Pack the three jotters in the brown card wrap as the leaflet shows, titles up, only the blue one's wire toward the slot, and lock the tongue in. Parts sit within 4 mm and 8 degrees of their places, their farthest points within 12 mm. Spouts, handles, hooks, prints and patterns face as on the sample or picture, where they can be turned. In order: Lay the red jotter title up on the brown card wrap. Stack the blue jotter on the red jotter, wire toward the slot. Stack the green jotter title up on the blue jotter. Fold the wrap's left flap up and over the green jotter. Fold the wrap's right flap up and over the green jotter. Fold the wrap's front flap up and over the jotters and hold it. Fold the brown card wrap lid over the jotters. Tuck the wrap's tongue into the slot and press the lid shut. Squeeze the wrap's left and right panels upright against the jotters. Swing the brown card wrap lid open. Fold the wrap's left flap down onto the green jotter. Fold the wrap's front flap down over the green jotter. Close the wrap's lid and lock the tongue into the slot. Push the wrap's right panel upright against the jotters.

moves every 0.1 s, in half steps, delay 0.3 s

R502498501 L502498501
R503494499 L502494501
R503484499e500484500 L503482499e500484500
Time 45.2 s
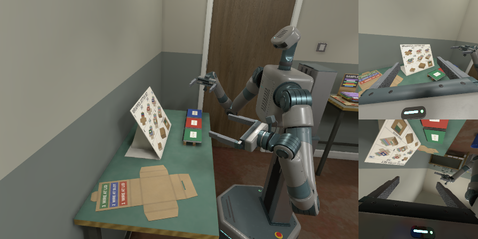C525 R541603596461507408592510461128e619665664 L548599454428507569566475571128e639666420

R503468499e500468500 L503466499e500468500
R502448501e497452501 L503448499e498452499
R502434501e492440504 L503436499e496440492
R502430501e492438504 L502432501e494438491
R502436501e496440502 L502436501e496440495
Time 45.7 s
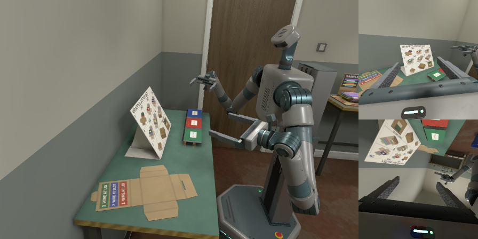C525 R541600595461507408592510461128e619661664 L548596454428507569566475571128e639662419

R503442499e500444500 L502440501e500444500
R503442499e501444498 L503442499e500444500
R503442499e500444500 L503442499e500444500
R503442499e500444500 L503442499e500444500
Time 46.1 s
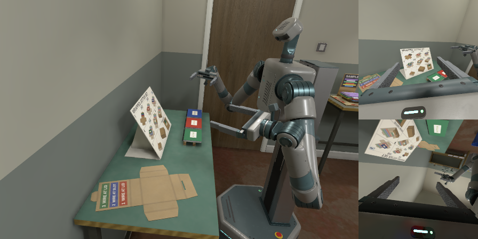C525 R540590596461507408592510461128e618651665 L548586454428507569566475571128e639653418

R502444501e500444500 L502442501e500444500
R502446501e502446497 L502444501e501446503
R503454502e507450493 L503454502e505452511
R503470502e508466491 L504470501e505466513
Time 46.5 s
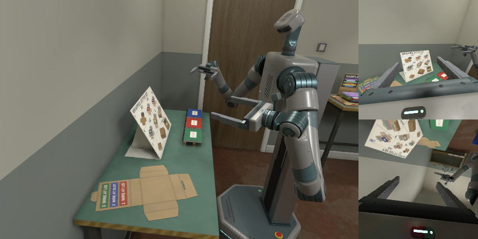C525 R540580595461507408592510461128e618642665 L548577454428507569566475571128e639644418

Re506482495
R503494499 L503494499
hold
hold
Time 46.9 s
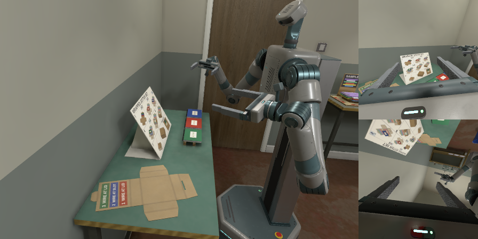C525 R541574596461507408592510461128e619636664 L548570454428507569566475571128e640637420

hold
hold
B501501500
B507507503
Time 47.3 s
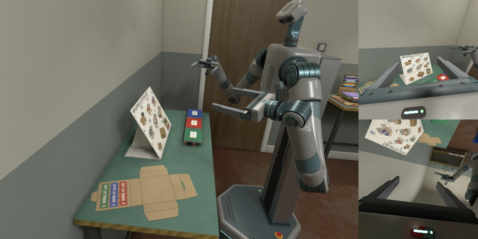C525 R540574595461507408592510461128e619636664 L548570454428507569566475571128e639637420

B517516506
B527526510
B536534513
B542540516
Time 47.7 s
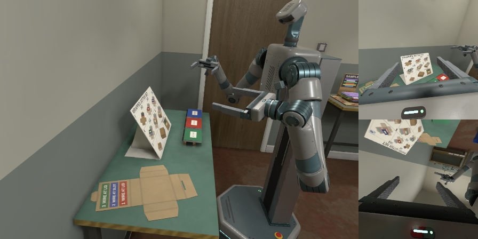C525 R538573593461506408592510462128e615636661 L547569452428507569566475571128e637637417

B545543517
B544543517
B541541516
B536535514
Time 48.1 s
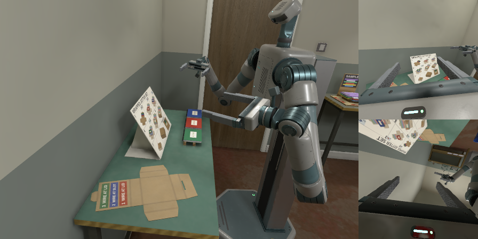C525 R518574571465507406594510466128e593636644 L533570430425507566562475574128e626637401

B529528511
B519518507
B509508504
hold
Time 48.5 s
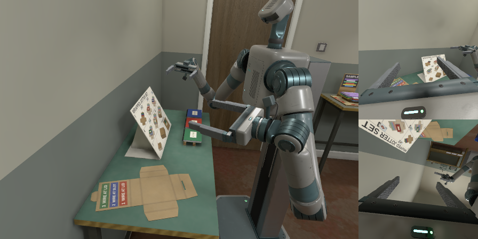C525 R501574550469507405595510470128e573636627 L521570410422507563559475576128e616637385

hold
hold
hold
hold
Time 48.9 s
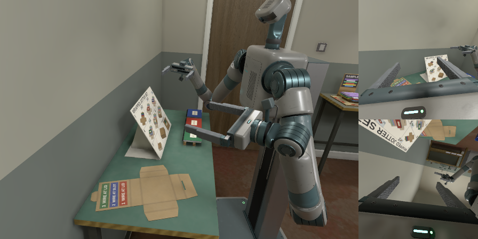C525 R499573549470507405595510471128e570636624 L521569409422507562559475577128e615637383

hold
hold
hold
hold
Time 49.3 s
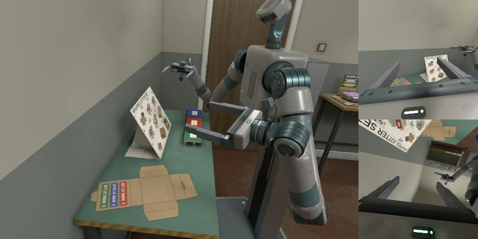C525 R498574548470507405595510471128e570636624 L520570408422507562559475577128e614637383

hold
hold
R516482491494494498500 L489514502496496495460
R531462483485486497500 L475530505494490488460
R549438471477476494500 L454554510489482478460
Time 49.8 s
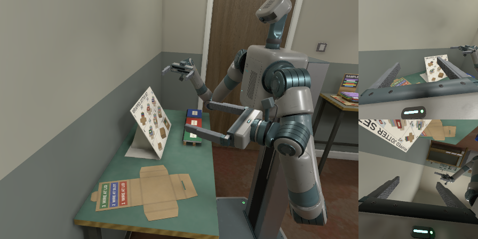C525 R499574548470507405595510471128e570636624 L520570408422507562559475577128e614637383

R560422466470470491500 L442570511486476471474
R564414467466466486500 L433580512484474467500
R562412470464468482500 L430586513482472466500
R556414478464470478500 L430586513482472466500
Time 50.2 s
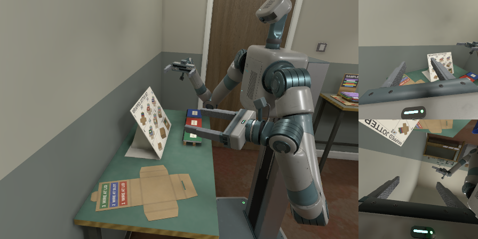C525 R504566544480498402598504480128e567636622 L514577409419518555550473582070e615636381

R547416484465472473500 L430586513482472466500
R537422492467474470500 L432586511482472466500
R524426497468478466500 L433586512481472465500e415482483
R512434501470482462500 L434586511481470465500
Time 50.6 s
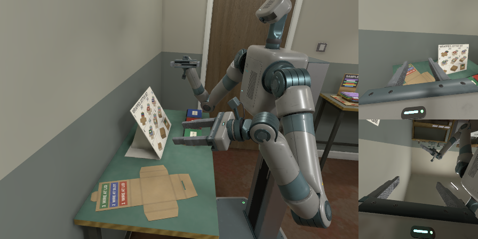C525 R513552540495480402599490497128e561637617 L502591411417538541532473591070e610632376

R502440504472484459500 L434584511481470465500
R491450506475488456500 L436584512482470466500
R483456508476490454500e502504497 L436582512482472466500
R473466508478494454500e508502506 L436582512483472464500e382488523
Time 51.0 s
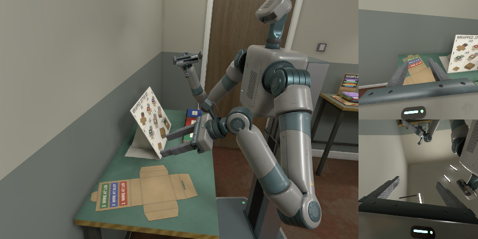C525 R516542540500465406595471511128e559637615 L491605413421557523513478597070e596630374

R465474508480496452500e511498512 L438582513483474464500e386470511
R458484508484498450500e517492524 L438582513482472463500e390456502
R454492507486500449500e522488535 L440578512482474466500e395448498
R451504508489502449500 L450566509483476471500e408450500
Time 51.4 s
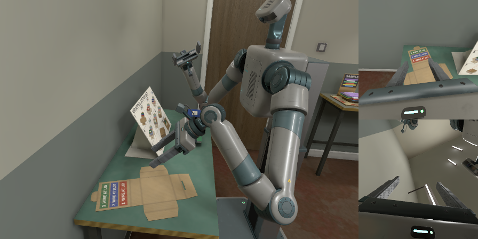C525 R513536540496456410586452519128e559637615 L482617414430571508496485599070e583629376

R447514507491504450500 L463550508488482479500e427458501
R447522507494506449500 L479530505492490487500e454472500
R445528506494506449500
R447538507496508449500 L500504500499498497500
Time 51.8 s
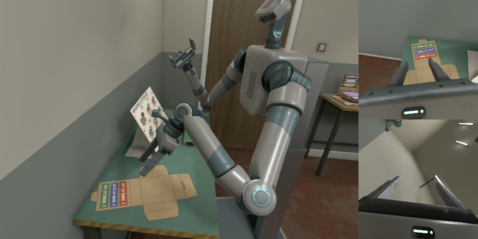C525 R503536541481453414566429524128e564634622 L471631416446583490479498598070e563620377

R446548509499508448500
R447556510501510450500
R449564511502510448500
R453570512504510449500
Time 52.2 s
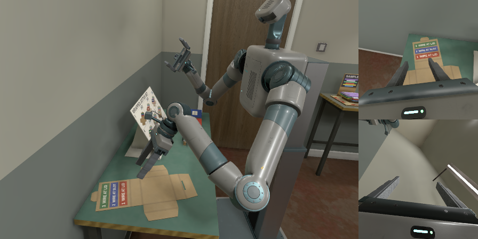C525 R494541542465458416545414524128e569627634 L470633416448585487477500597070e560618376

R459576513505510450500e527364606
R467582516506510448500e525378587
R472588520508512450500e523418555
R476592520508512450500e520470521
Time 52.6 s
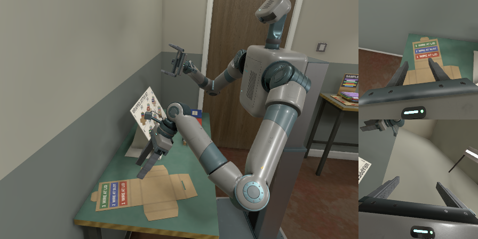C525 R486552544451472418520404521128e574611651 L470633416448585488477500597070e560618377

R478594521508512450500e516504501
R485598526511512449500e518516495
R494600527511512449500e519512496
R501602530514512449500e523502506
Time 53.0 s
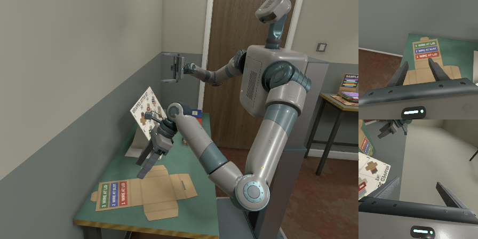C525 R482567547441491420494402516128e578602657 L470633416448585488477500597070e560618377

R510604531512512450500e523492509
R515604535515512450500e520482514
R522604535515512450500e519476518
R532602539515512450500e520466521
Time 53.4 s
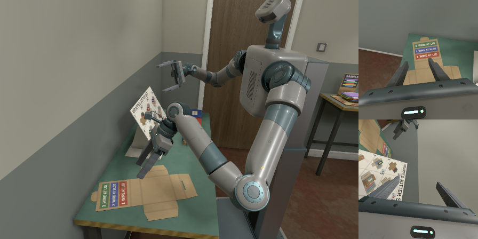C525 R481583551436513424468406511128e582602658 L470633416448585488477500597070e560618377

R540600540515512450500e522460525
R548598543514510451500e522454525
R554596542514510451500e519450525
R563594543515510450500
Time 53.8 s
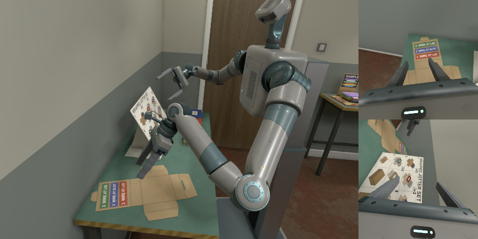C525 R484600557439536430443418507128e586598661 L470633416448585488477500597070e560618377

R569588545515510450500
R578582546515510450500
R584578548515508450500e516428526
R589576547515508450500e513428523
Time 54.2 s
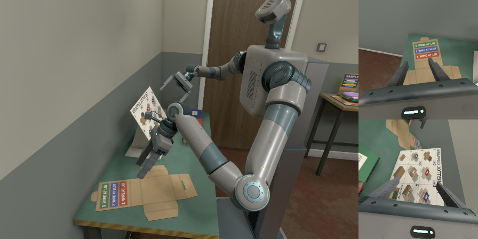C525 R493615564448557437424436505128e589589665 L470633416448585488477500597070e560618377

R594578547515508450500e512434521
R601580548512508450500e515446513
R605582548512508450500
R612582548512508450500
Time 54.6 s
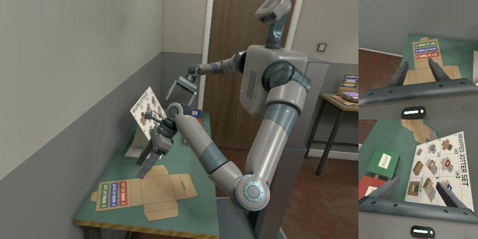C525 R506628572463574444409458505128e592578669 L470633416448585488477500597070e560618377

R612580545512506450500
R599570539511506456500
R581556531508504464500 L501498498
R552534519506502477500
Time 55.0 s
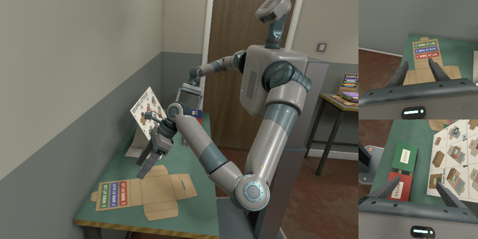C525 R523642580483585451402484507128e597574670 L470633417448585488477500597070e560618377

hold
R512504504
hold
hold
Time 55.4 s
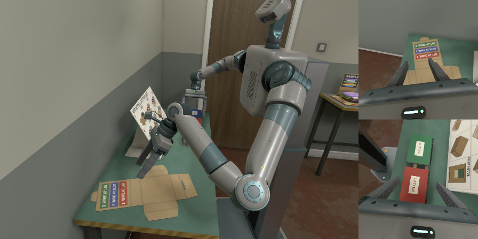C525 R533649584495589454400499509128e599574670 L470633416448585488477500597070e560618377

hold
hold
hold
R504496498 L504498498
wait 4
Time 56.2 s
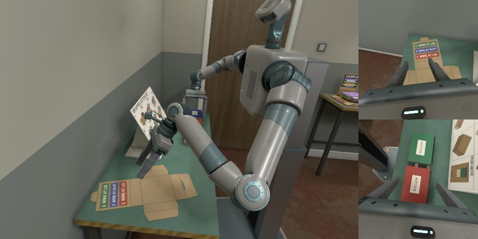C525 R533649584496589455400500509128e598573670 L470633416448585488477500597070e560618376

L481508499e489488495
Re494492501 L457518499e477474491
L422532500e457460492
L395542501e447468510
L378550501
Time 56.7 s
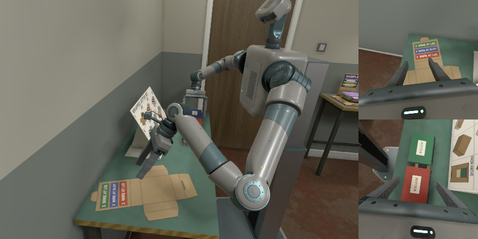C525 R534649584496589455400500509128e598573670 L468634416448585487477500597070e559617376

L371554504
L370554503
L371556504
L386558504
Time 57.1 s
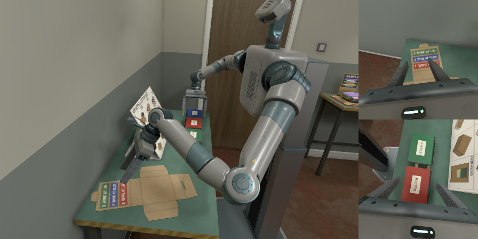C525 R533649584496589455400500509128e598572670 L450641416449585487476500597070e550613379

L403564506
L429568505
L449572506
L469570506
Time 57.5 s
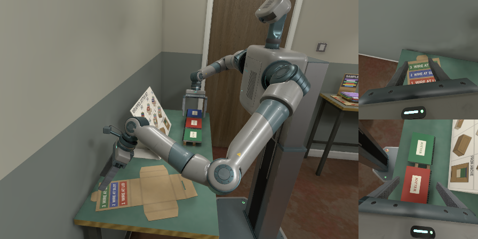C525 R533649584496589455400500509128e598573670 L430651417449585487476500597070e540612389

L482562505
L495550504
L507536505
L524522504
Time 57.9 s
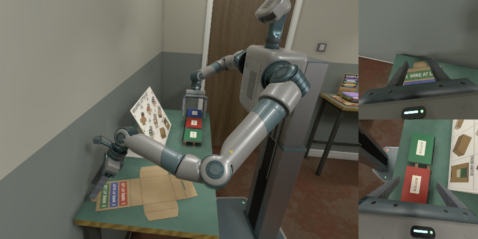C525 R534649584496589455400500509128e598573670 L423662418449585487476500597070e537614395

L542508507
L556502510
L566500514
L560498512
